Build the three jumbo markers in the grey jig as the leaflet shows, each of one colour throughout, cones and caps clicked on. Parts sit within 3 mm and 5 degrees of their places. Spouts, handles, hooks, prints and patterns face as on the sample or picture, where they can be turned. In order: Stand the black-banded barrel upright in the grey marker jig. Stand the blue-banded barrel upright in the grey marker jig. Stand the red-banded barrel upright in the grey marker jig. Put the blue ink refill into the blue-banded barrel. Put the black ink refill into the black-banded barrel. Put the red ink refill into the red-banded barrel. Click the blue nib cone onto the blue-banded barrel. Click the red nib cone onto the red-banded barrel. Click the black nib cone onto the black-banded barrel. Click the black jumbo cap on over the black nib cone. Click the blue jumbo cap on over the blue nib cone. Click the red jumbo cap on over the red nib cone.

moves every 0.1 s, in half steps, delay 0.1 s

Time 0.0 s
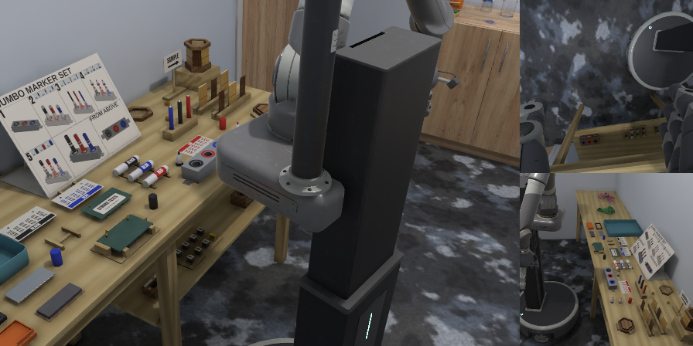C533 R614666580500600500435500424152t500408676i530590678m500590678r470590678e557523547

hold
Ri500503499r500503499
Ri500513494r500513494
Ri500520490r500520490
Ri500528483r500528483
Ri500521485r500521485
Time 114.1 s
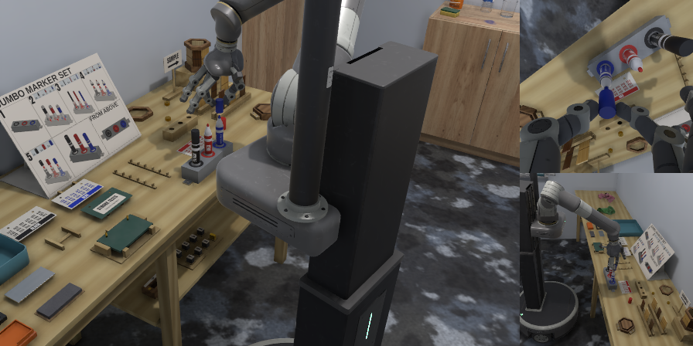C533 R482677624489598514410496457019t500478676i530602672m500521678r470603672e561558568

R498522499
R498526499
R500530500
R500532500
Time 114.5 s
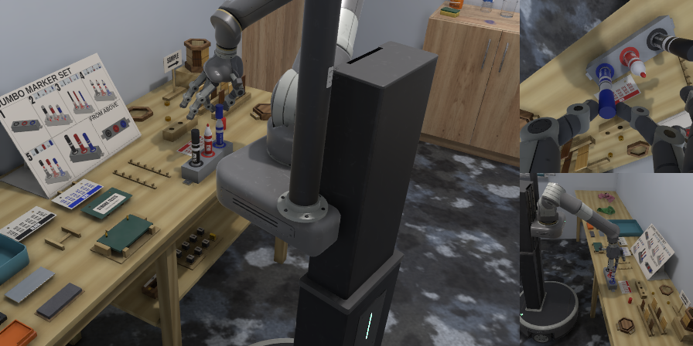C533 R482682623489598514410496457019t500478676i530602672m500521678r470603672e560560569

R500528500
R501520498
R500508500
hold
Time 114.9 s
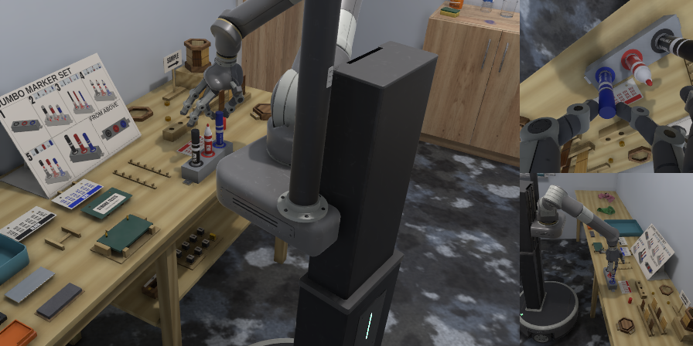C533 R481687623489598514410496457019t500478676i530602672m500521678r470603672e559563572

R500500500
hold
Rt500504499m500494499
R500498500t500501500m500498500
R500496500t500499500m500501500
Rt500498500m500502500
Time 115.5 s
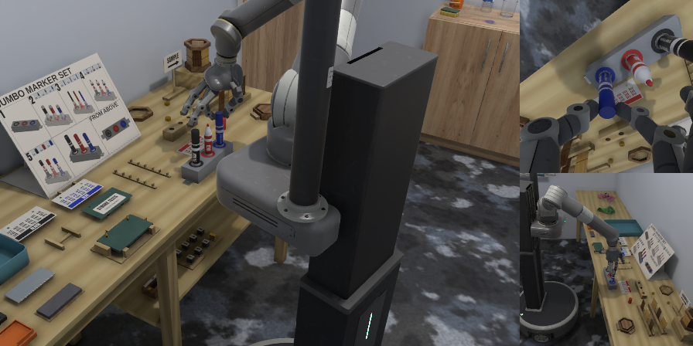C533 R481687623489598514410496456020t500478676i530602672m500522679r470603672e559563572

Rt500496500m500503500
R500498500t500495500m500504500
R500494500i500505497m500502500r500505497
R500486500i500513492m500501499r500513492
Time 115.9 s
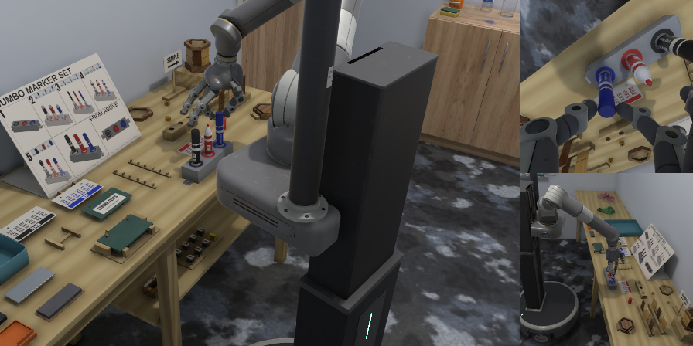C533 R481687624489598514410496457028t500474676i530602672m500525679r470603672e559562571

R501480498i500516490r500514491
R500480500i500514491r500513491e506496494
R500484500t500506499i500511492m500495500r500511491
R500488500
